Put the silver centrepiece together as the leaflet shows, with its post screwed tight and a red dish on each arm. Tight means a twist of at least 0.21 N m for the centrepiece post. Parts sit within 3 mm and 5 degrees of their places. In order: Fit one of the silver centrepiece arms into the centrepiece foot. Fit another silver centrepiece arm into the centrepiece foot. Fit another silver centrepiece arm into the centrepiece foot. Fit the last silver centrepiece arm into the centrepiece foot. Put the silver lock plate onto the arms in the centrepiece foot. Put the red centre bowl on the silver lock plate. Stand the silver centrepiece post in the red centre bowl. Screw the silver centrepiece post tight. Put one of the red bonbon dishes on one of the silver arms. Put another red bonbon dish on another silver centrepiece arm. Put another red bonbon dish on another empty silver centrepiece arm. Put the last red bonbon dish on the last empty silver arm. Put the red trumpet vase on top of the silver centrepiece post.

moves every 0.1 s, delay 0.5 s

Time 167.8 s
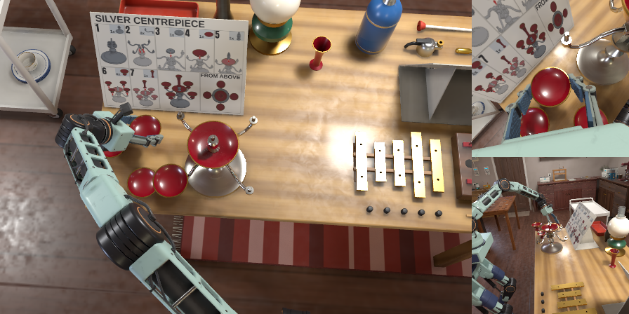C571 R439818385537584539579494439083e457721291

R513477502500483502500
R515479503501483502500
R517481503502483502500
R518482504503484501500
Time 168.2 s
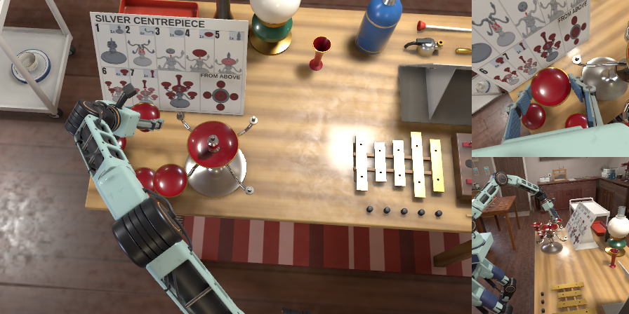C571 R440806388523587543592495462083e467709291

R520484505504484501500
R521488505504484501500
R522495504504486501500
R522502504504488501500
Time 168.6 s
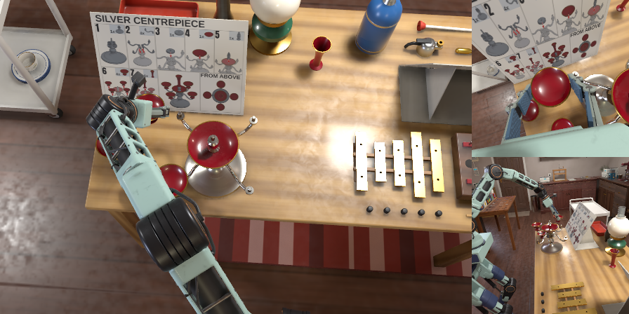C571 R445796389508587549599498487083e479698287

R520507504504490500500
R517508503503492500500
R509505501
R503501500500499500500
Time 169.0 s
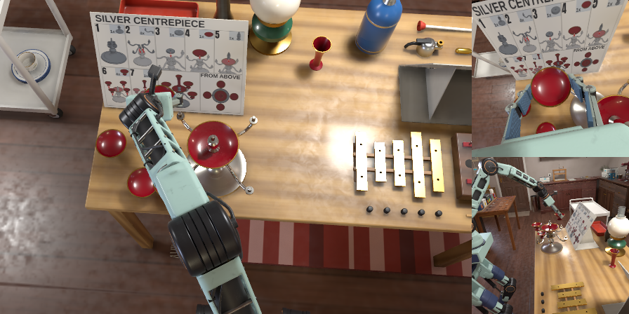C571 R453789391494584554599499512083e492690284

R500500500
hold
hold
hold
